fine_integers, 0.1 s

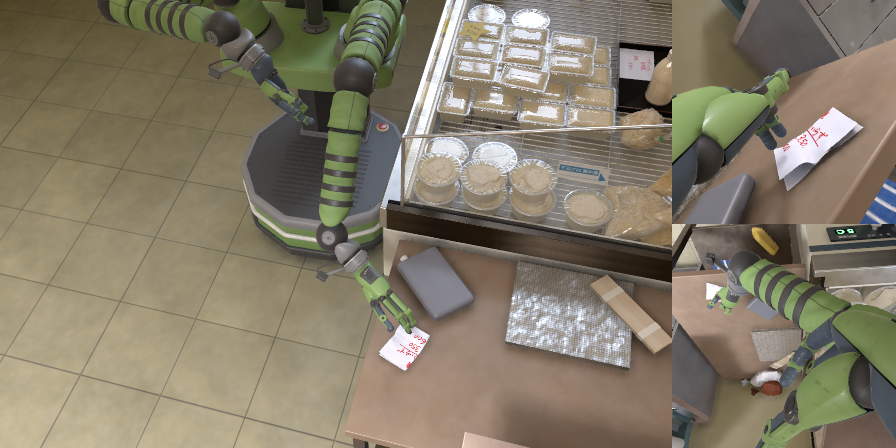R 664 175 1137, 57 82 2, -27 21 -94, 38, tips 16 3 146, 16 79 144, 7 33 81. L 841 401 653, 14 42 -90, -53 -73 -43, 0, tips 63 -122 85, 23 -110 143, 7 -102 144. Camera 1735 567 2183, -59 -19 -79, -23 97 -6
66368,17544,113690,-13810,7163,-2033,3848,1625,262,14563,1555,7890,14392,678,3330,8126,84075,40149,65273,-25608,7900,-101,0,6254,-12156,8482,2345,-11018,14339,660,-10198,14405

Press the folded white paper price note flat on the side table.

66357,17533,113706,-13816,7163,-2032,3895,1535,221,14556,1559,7899,14390,657,3305,8123,84126,40356,65358,-25648,7877,-71,0,6244,-12162,8479,2346,-11001,14344,591,-10305,14400
